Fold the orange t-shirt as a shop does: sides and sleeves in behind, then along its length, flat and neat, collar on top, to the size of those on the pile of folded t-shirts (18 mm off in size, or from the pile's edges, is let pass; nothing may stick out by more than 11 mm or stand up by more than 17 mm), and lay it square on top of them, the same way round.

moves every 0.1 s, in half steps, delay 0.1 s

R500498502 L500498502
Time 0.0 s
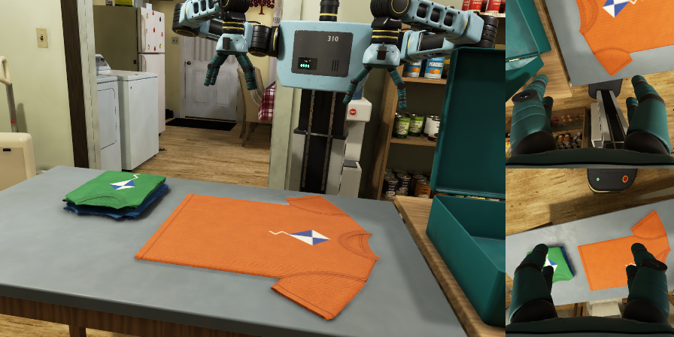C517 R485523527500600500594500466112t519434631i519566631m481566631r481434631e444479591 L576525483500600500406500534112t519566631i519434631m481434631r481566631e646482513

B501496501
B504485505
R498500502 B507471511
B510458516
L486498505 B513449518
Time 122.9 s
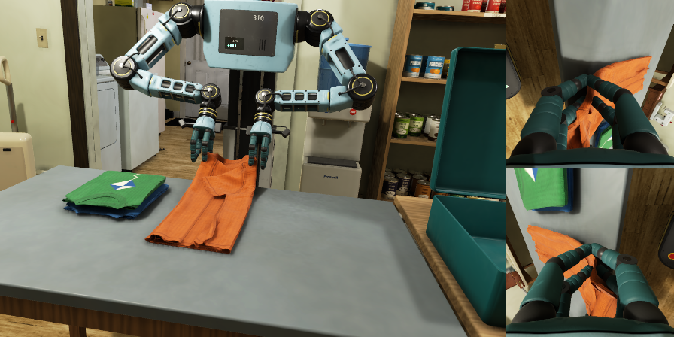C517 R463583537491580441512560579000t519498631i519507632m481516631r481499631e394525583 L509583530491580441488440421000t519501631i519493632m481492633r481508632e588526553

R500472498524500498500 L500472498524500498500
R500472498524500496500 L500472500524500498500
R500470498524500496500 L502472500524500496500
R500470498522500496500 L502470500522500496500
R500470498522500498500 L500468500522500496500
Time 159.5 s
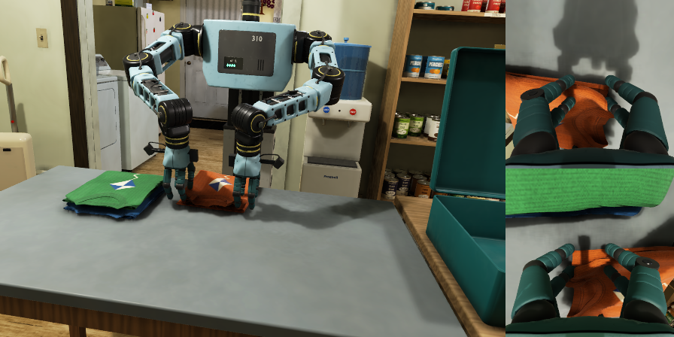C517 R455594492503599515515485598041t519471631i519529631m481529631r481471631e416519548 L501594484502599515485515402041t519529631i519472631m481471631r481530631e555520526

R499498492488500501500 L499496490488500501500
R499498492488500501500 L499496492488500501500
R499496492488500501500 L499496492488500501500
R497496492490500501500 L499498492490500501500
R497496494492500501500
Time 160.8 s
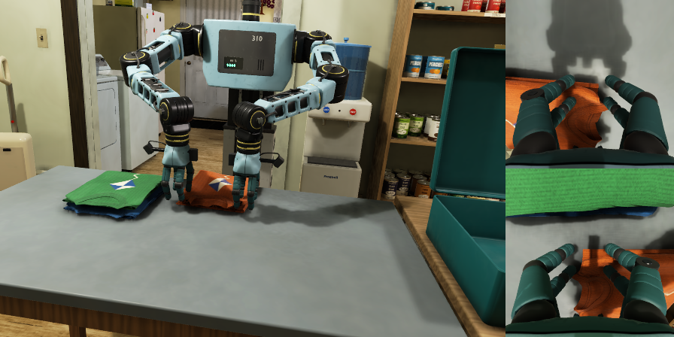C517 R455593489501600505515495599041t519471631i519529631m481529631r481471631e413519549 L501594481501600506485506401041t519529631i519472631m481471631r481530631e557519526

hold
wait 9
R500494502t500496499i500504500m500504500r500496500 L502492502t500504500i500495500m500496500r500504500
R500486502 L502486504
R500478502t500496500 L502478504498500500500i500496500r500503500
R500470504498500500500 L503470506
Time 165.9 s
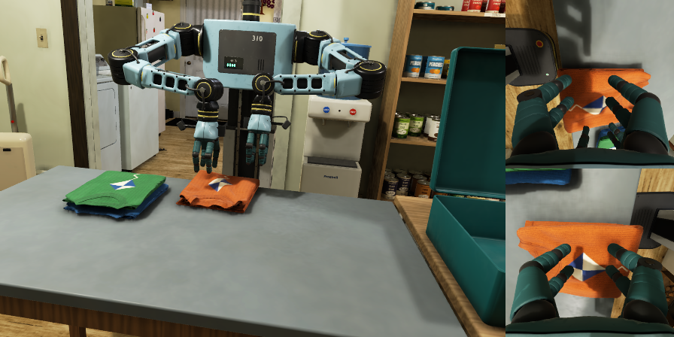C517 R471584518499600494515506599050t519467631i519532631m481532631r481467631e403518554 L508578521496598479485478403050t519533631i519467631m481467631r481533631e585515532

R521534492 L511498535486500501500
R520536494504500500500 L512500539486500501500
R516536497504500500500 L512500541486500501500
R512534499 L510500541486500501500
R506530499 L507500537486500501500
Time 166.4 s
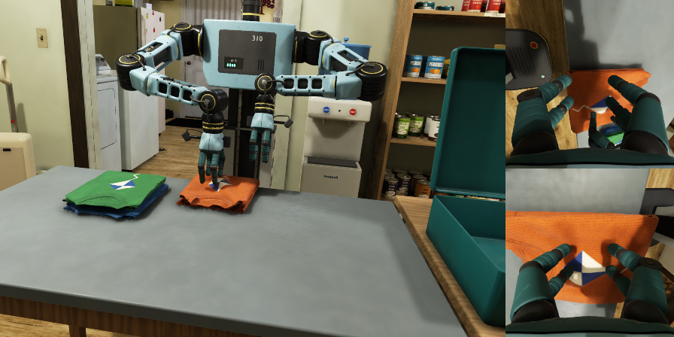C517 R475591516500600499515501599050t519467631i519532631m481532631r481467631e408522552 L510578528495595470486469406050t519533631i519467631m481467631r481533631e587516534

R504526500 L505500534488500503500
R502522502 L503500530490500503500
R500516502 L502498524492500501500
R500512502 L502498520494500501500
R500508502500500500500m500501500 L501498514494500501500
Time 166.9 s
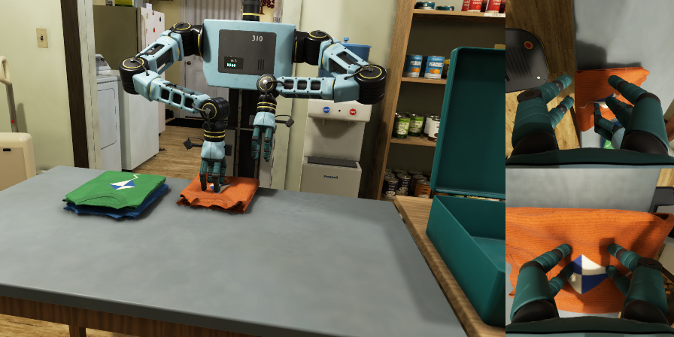C517 R476597516500600500515500599050t519467631i519532631m481532631r481467631e411524552 L511578534494592462486462409050t519533631i519467631m481467631r481533631e588519535

Ri500501500 L501500508
hold
Rt500501500m500501501
hold
hold
Ri500501501
Rm500502501r500500501
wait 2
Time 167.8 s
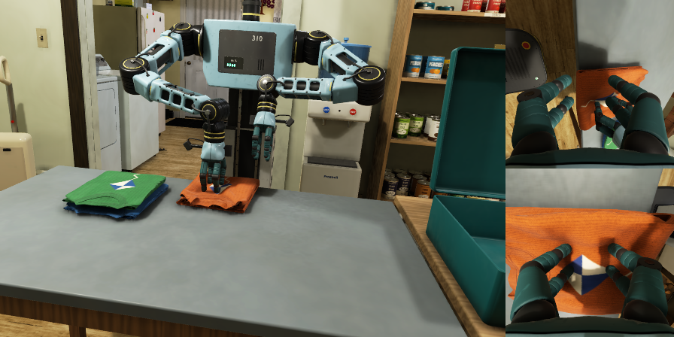C517 R476597516500600500515500599049t519467631i519533631m481533631r481468632e411524552 L511578535493591460486459410050t519533631i519467631m481467631r481533631e587519535

hold
Ri500501500r500499500
hold
Ri500502500
Rt500500499
hold
Rt500499500
Rm500502500r500499499
Ri500501500
hold
Rr500498500
hold
R500504504
R501504508
R501504512
R501504516500498500500r500499501
R502504520
R502504524r500500501
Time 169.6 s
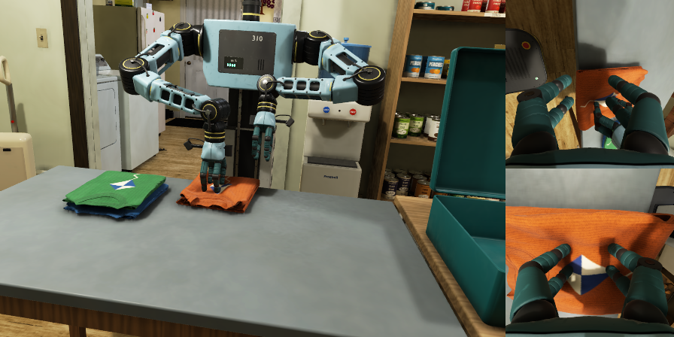C517 R476597517501600500515500599050t519466631i519533631m481533631r481466631e410524552 L511578535493591460486459410050t519533631i519467631m481467631r481533631e587519535

R500504526500498500500t500501500i500502500r500501500
R502504526500496500500
R502504526r500502500
R502504524t500502501
R502504524
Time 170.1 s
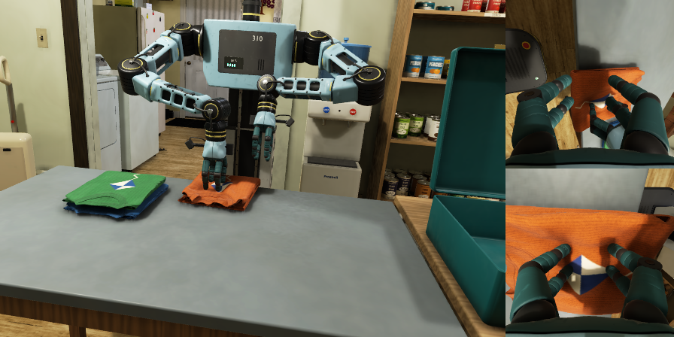C517 R477597521501600500513500599050t519466631i519532631m481533631r481466631e409525553 L511577535493591460486459410050t519533631i519467631m481467631r481533631e587519535

R500504520500498500500
R502504518
Ri500503500
R499504510t500501499r500501499
hold
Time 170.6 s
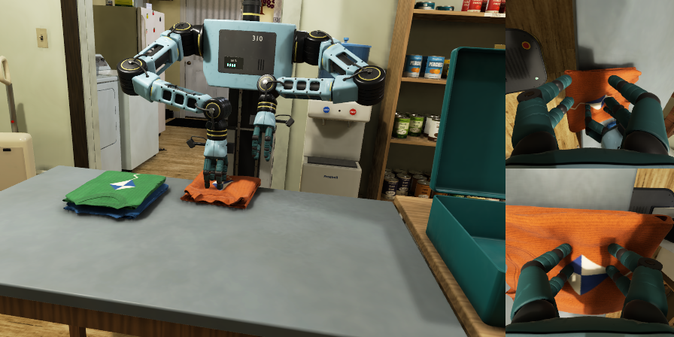C517 R477597524501600500512500599050t519467632i519533631m481533631r481467631e408525554 L511577535493591460486459410050t519533631i519467631m481467631r481533631e587519535

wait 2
Ri500502501
hold
Ri500501501
hold
Rt499500500r500500501
R500500502 L498496502e498492496
R500490502t500499500e504482496 L498486502e498480496
R500472502e504464496 L500468502e498464496
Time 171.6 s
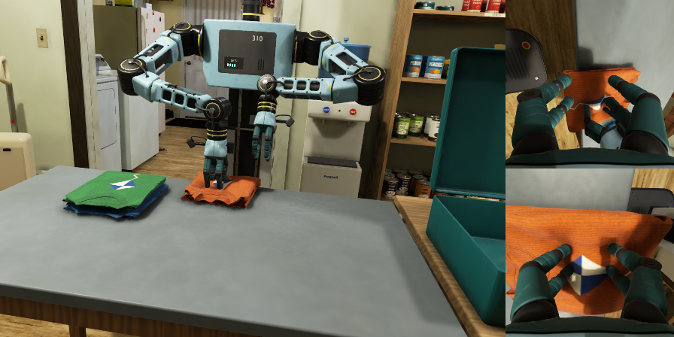C517 R477597524501600500512500599050t518467631i519533631m481533631r481467631e408525554 L511577535493591460486459410050t519533631i519467631m481467631r481533631e587519535

R498452502e502450496 L500448502e500450498
R498436504e500442498 L500434502e500442498
R498432504i500499500m500499500e500440498 L500432504e500438498
R500436502e500440498 L500438502e500440498
R500448502i500499499e504448500 L500450502e500446500
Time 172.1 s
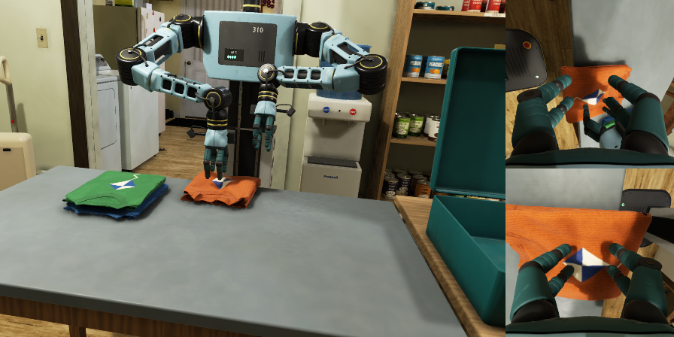C517 R477588524501600500512500599051t518467631i519534632m481534631r481467631e408516554 L511568535493591460486459410050t519533631i519467631m481467631r481533631e587510534

Re506460499 Le500460502
hold
hold
hold
L498498502
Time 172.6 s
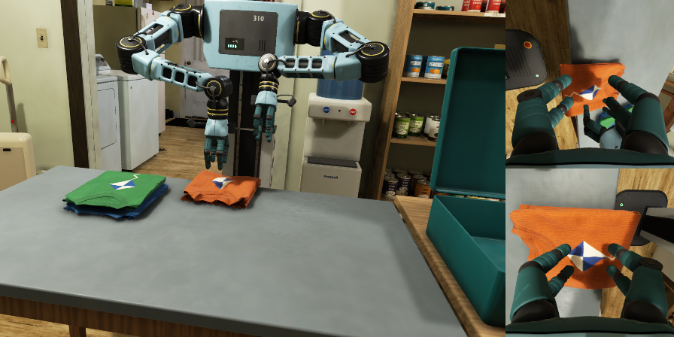C517 R477582524501600500512500599050t518467631i519533631m481534631r481467631e408509554 L511562535493591460486459410050t519533631i519467631m481467631r481533631e587503534

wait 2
R498496504498500500500t500489500i500511500m500510499r500489499 L498500502t500511500i500489500m500489500r500511500
R497496506496500500500t500488500i500513500m500512499r500487499 L498504502t500513500i500487500m500487500r500513500
R497494510494500501500i500511500m500511500r500489500 L496508502
R495494514492500501500r500494500 L492510505m500494500
R494492521488500501500m500502500 L490514505498502500500
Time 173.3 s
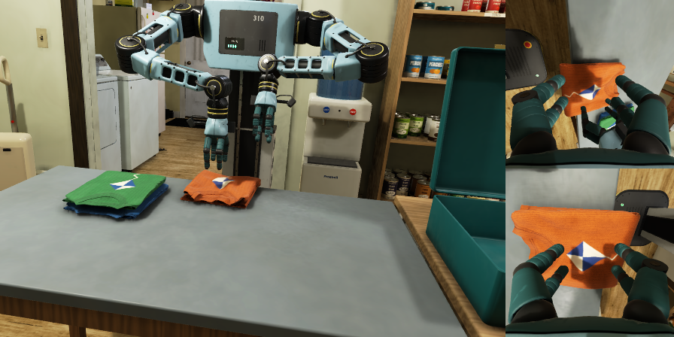C517 R477581525501600498512502599071t518456631i519543631m481543631r481457631e408509554 L511562535493591460486459410071t519544631i519457631m481457631r481543631e587503534

R492492525486502501500 L488516505498502502500
R491492529484502501500 L486520505496504502500
R491492531482502502500 L484524505
R491492533480502502500 L484526505496502502500
R491494535478502502500 L484528505496502502500
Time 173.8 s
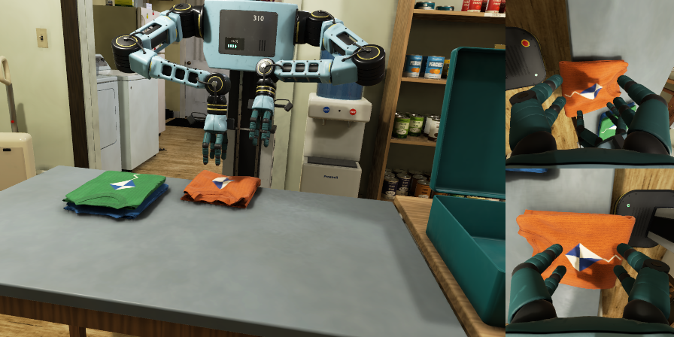C517 R475580530499599487513513598074t518455631i519545631m481545631r481455631e403508556 L508566536492591459485458411075t519546631i519455631m481455631r481545631e584506534

R491494535476504502500 L484526505496504504500
R493494535476504500500 L484526505496504504500
R493496535476502502500 L486528505496504504500
R495496533476502500500 L488528505496502502500
R495498533476502502500 L490526505496502502500
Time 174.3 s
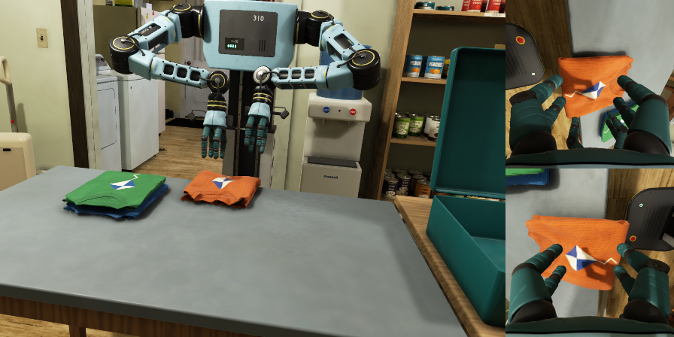C517 R474579536498596471514529595074t518455631i519545631m481545631r481455631e401510559 L505572536489589457484455412075t519546631i519455631m481455631r481545631e581509535

R495498531476504502500 L492524505496502502500
R499500530476504502500 L494524505496504502500
R501500528476502502500 L494524505494504503500
R503502528476502502500 L497524506492502503500
R502502526476502502500 L499524506488502503500
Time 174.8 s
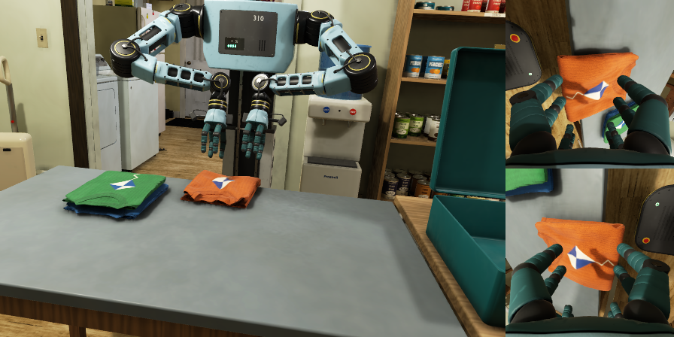C517 R473579541496590458516543589074t518455631i519545631m481545631r481455631e401513561 L504577537487588455484453413075t519546631i519455631m481455631r481545631e580511535

R502504526476500502500 L501522510484500505500
R503508528476500504500 L503522514480500504500
R504514526476500504500 L504520520476500504500
R504516526476500504500 L504520524476500504500
R504520526476500504500 L502520526476500504500
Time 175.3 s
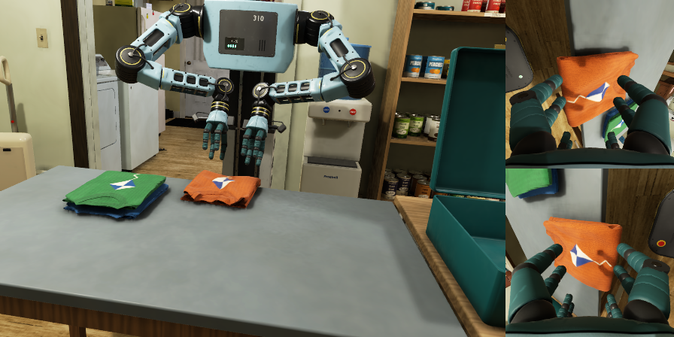C517 R473580545494582443515557581074t518455631i519545631m481545631r481455631e404517562 L504581538485582445484443419075t519546631i519455631m481455631r481545631e579515537

R504522524476500504500 L503520528476500504500
R502526522476500504500 L503520528476500504500
R502526522476500504500 L503518528476500506500
R502526520476500504500 L504520524476500506500
R504526518476500504500e524534522 L504520522476500504500e488534527
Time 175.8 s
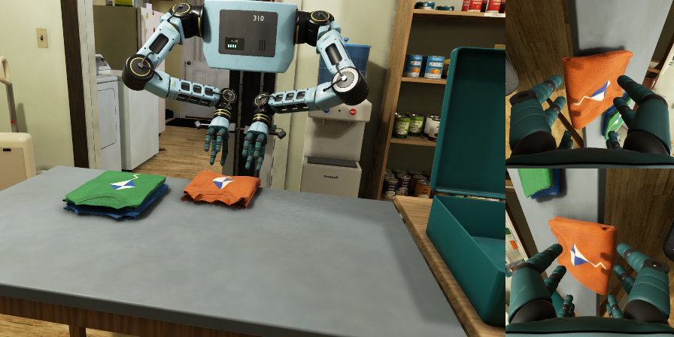C517 R474585549491570430513571569074t518455631i519545631m481545631r481455631e411525565 L505585543482571432487429430075t519546631i519455631m481455631r481545631e574523541

R503526512476500504500e520534526 L502520518476500504500e493536533
R503524510476500504500e519534530 L501522514476500504500e495536535
R501524508476500504500e517532531 L501522510476500504500e495532535
R501524508476500504500e517530531 L501524508476502504500e495530533
R501526506476500504500e517530531 L501524506476502504500e493530533
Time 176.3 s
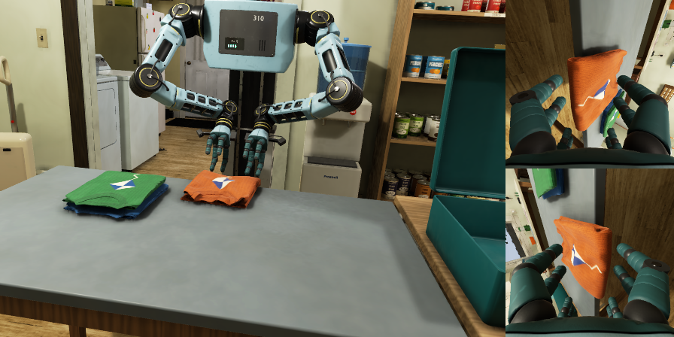C517 R474589551489558419511582557074t518455631i519545631m481545631r481455631e415531570 L505590545480558421489419443075t519546631i519455631m481455631r481545631e573530548

R501526506476500504500e517528533 L501526506476500504500e493530535
R500526504476500504500e517528533 L500526504476500504500e491528535
R500526504476500504500e519526532 L500526504476500504500e491528537
R500524504476500504500e519524532 L500524504474500504500e491526535
R500522504476498504500e519524532 L500522504476500504500e491524537
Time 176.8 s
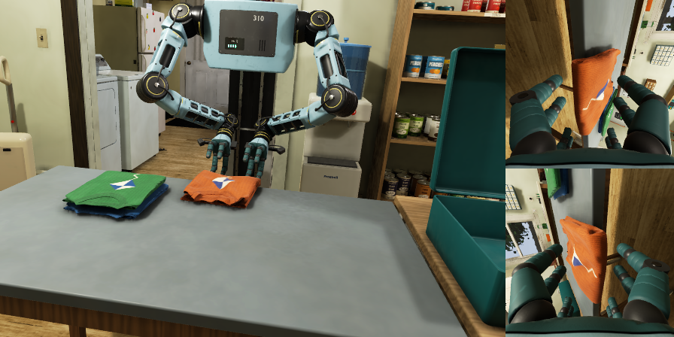C517 R475594551488545411508589544074t518455631i519545631m481545631r481455631e418536575 L505594546478545413491411456075t519546631i519455631m481455631r481545631e571535553

R500520502478500504500e517520533 L500520502478500504500e491522535
R500518500480500504500e515518529 L500518500480500504500e493518531
R499516490484500503500e510514523 L499516490484500503500e496514522
R496512480486498503500e505508516 L498512478486500503500e499508516
R495510470490498501500e499504510 L495510470490502503500e501504510
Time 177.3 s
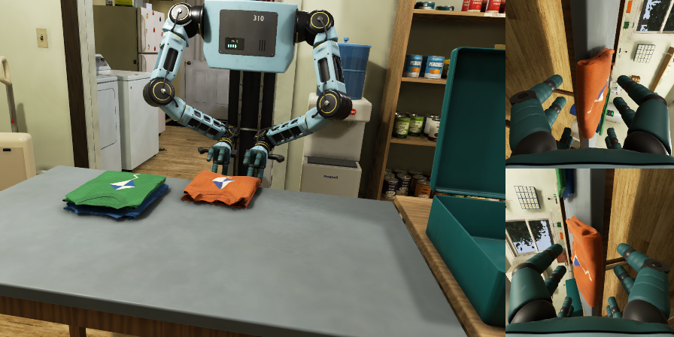C517 R475598551486531406505595530074t518455631i519545631m481545631r481455631e421540581 L505598545478531408494405470075t519546631i519455631m481455631r481545631e570539560

R493506468492500501500e497502506 L495506468492502503500e503502508
R495506472494500501500e497502508 L498506474494500501500e505502508
R496504480e497502508 L498502480494500501500e505502508
R499502488e497502506 L499502488e505502506
R499500494498500500500
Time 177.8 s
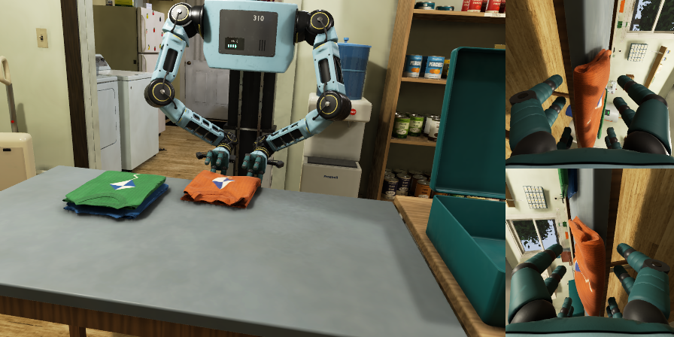C517 R474599545487525404504597525074t518455631i519545631m481545631r481455631e421541583 L504599540477525406495403475075t519546631i519455631m481455631r481545631e570540562

hold
hold
hold
R500498502498500500500t500506500i500495500m500494500r500505500 Lt500494500i500505500m500505500r500495500
R500500502496500500500e499504510 L500500500498500500500
R500500500494500501500i500495500r500505500e499506516 L500500500494500501500t500494500i500505500m500505500r500495500
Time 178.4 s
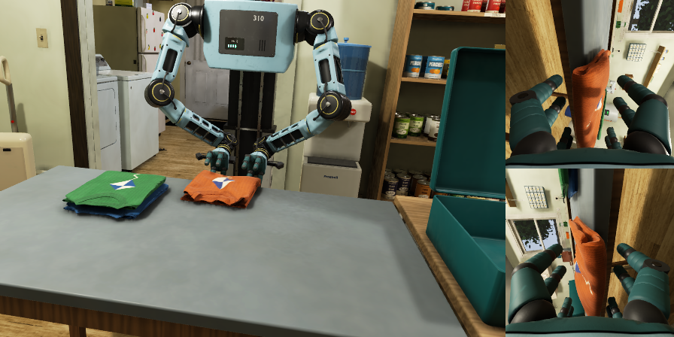C517 R473599544486524404504597524073t518456631i519545631m481544631r481455631e421541584 L504599539477524406495403476073t519545631i519455631m481455631r481545631e570540562

R500500500492500503500t500505500i500495500m500495500r500505500e502508520 L500500498492500503500t500495500i500505500m500505500r500495500
R500500498490500503500t500505500i500495500m500495500r500505500e504508520 L500500498488500503500t500495500i500505500m500505500r500495500
R498500498488500503500t500505500i500495500m500495500r500505500 L500500498488500503500t500495500i500505500m500505500r500495500
R500500498488500501500t500505500i500495500m500495500r500505500e508508519 L500500498486500501500t500495500i500505500m500505500r500495500
R500500498486500501500t500505500i500495500m500495500r500505500 L498500498488500501500t500495500i500505500m500505500r500495500e491508515
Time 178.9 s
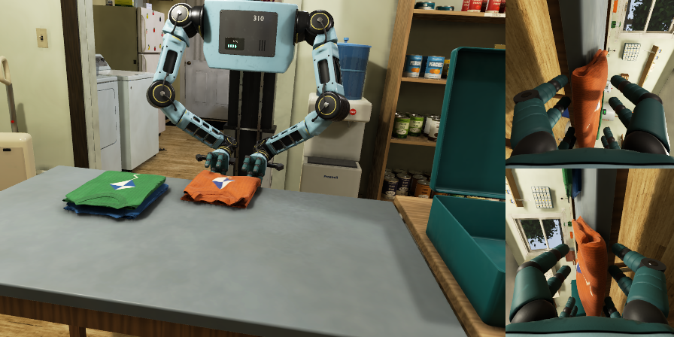C517 R473599544486519403503598519057t518465631i519537631m481536631r481463631e422542587 L504600538476519405497402482057t519536631i519463631m481463631r481537631e569541563

R500500498488500501500t500505500i500495500m500495500r500505500 L498500496488500501500t500495500i500505500m500505500r500495500
R498500498488500503500t500505500i500495500m500495500r500505500 L500500496490500501500t500495500i500505500m500505500r500495500e498508520
R498500498t500505500i500495500m500495500r500505500 L500500498490500503500t500495500i500505500m500505500r500495500
R500500498494500503500t500505500i500495500m500495500r500505500 Lt500495500i500505500m500505500r500495500
R500500500496500500500t500505500i500495500m500495500r500505500 Lt500495500i500505500m500505500r500495500
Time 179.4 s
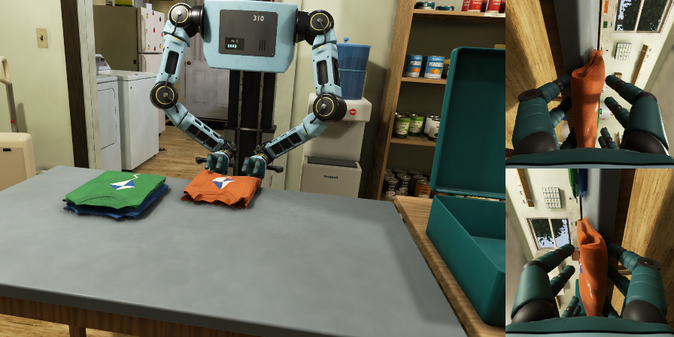C517 R473599543486510402501599510041t518473631i519530631m481529631r481470631e424544589 L504600537476510403498401490041t519528631i519470631m481470631r481530631e567542567

Rt500505500i500495500m500495500r500505500 L500498502498500500500t500495500i500505500m500505500r500495500
Rt500505500i500495500m500495500r500505500 Lt500495500i500505500m500505500r500495500
Rt500505500i500495500m500495500r500505500 Lt500495500i500505500m500505500r500495500
Rt500505500i500495500m500495500r500505500 L500500500t500495500i500505500m500505500r500495500
Rt500505500i500495500m500495500r500505500 Lt500495500i500505500m500505500r500495500
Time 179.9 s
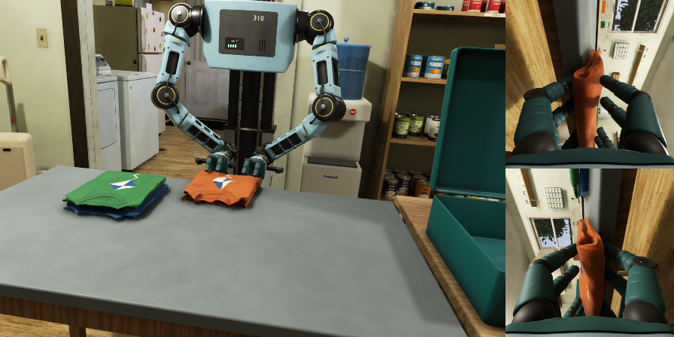C517 R473599543486509401501600509028t518480631i519524631m481523631r481476631e425544589 L504599537476509403498400491028t519521631i519476631m481476631r481524631e567542567

Rt500505500i500495500m500495500r500505500 Lt500495500i500505500m500505500r500495500
Rt500505500i500495500m500495500r500505500 Lt500495500i500505500m500505500r500495500
Rt500505500i500495500m500495500r500505500 Lt500495500i500505500m500505500r500495500
Rt500505500i500495500m500495500r500505500 Lt500495500i500505500m500505500r500495500
Rt500505500i500495500m500495500r500505500 Lt500495500i500505500m500505500r500495500
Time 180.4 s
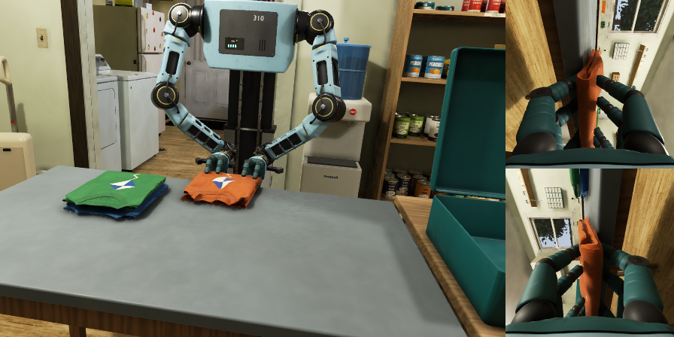C517 R473599543486509401501600509012t518488631i519516631m481515631r481484631e425544589 L504600537476509403498400491013t519513631i519483631m481484631r481516631e567542567

Rt500505500i500495500m500495500r500505500 Lt500495500i500505500m500505500r500495500
Rt500506500i500495500m500495500r500505500 Lt500495500i500506500m500505500r500495500
Rt500506500i500494500m500495500r500506500 Lt500494500i500506500m500505500r500495500
Rt500507499i500493499m500494499r500506499 Lt500493499i500507499m500506499r500494499
Rt500503499i500497499m500494500r500507499 Lt500496499i500506499m500506500r500493500
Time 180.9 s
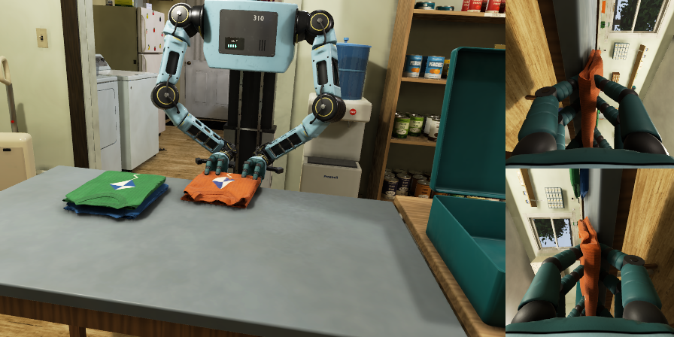C517 R473599543486509401501600509006t518492632i519514632m481511632r481488632e425544589 L504600537476509403498400491006t519508632i519486632m481488632r481512632e567542567

Rm500493499r500508498 Lt500498498i500504498m500507499r500493499
Rt500505498i500495498m500497499r500504498 Lm500502499r500492499
Rt500516492i500478490m500480489r500521489 Lt500490496i500514494m500513494r500487494
Rt500526484i500463477m500465476r500536476 Lt500478489i500531483m500529482r500471482
Rt500533477i500455465m500457464r500544464 Lt500470480i500542469m500542468r500459467
Rm500458465 Lt500468478i500545465m500545464r500457463
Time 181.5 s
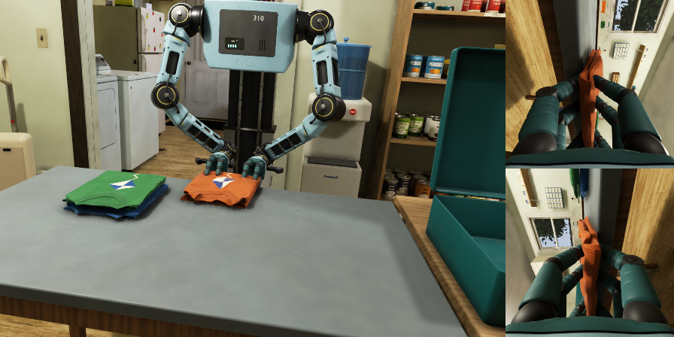C517 R473599543486509401501600509002t518494632i519512632m481508632r481490632e425544589 L504600537476509403498400491002t518506631i519488632m481490632r481509632e567542567

Lm500544464
Lt500469478
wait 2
R500498502 L500496502502500500500
R500494502504500500500 L500494502504500500500
R500490502506500499500 L500490502506500499500
R500486500510500499500 L500488502508500499500
R500484500512500497500 L500484500512500497500
R500480498516500497500 L500480498516500497500
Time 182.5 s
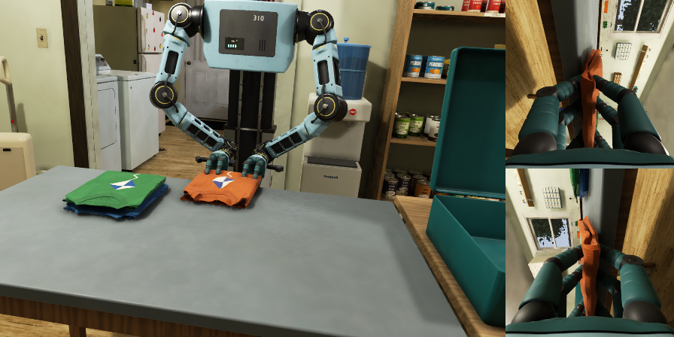C517 R473598543486513402502599513002t518494632i519512632m481508632r481490632e422543588 L504598537476513404498401487002t518506631i519488632m481490632r481509632e570541565

R500478498518500496500 L500476498518500496500
R498474498520500496500 L500472498520500496500
R500468496522500496500 L500470498522500496500
R500466496524500496500 L500466496524500496500
R499464494526500496500 L499466494526500496500
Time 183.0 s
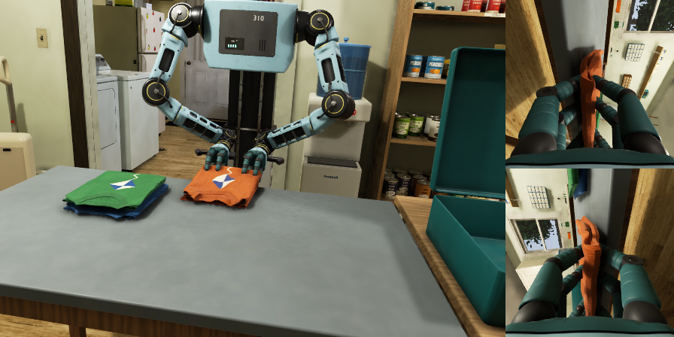C517 R473594542486527405504596526002t518494632i519512632m481509632r481491632e415540586 L504594536477527406495404474002t518506631i519488632m481489632r481508632e576538562

R499466494526500494500 L499466494526500496500
R499466492526498494500 L497466492526500496500
R499466490524500496500 L497466490526500496500r500458464
R497466488526500496500t500531478 L499466488526500496500
R499464488526500496500 L499464488526500496500
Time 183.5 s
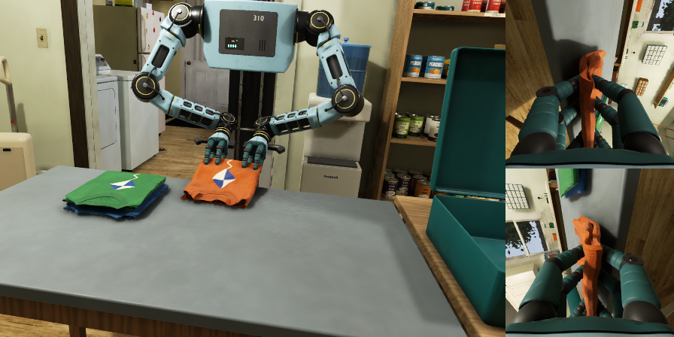C517 R473588540488542410508591542002t518494632i519512632m481509632r481491632e409536584 L503588535478542412492409458002t518506631i519488632m481489632r481508632e581534558

R497464486526500496500 L499464486526500496500
R499462484526500494500 L497462484526500496500
R496460480526500494500 L496460480526500496500
R496458478526500494500 L496458478526500496500
R496456474526500496500 L496456474526500496500m500545463
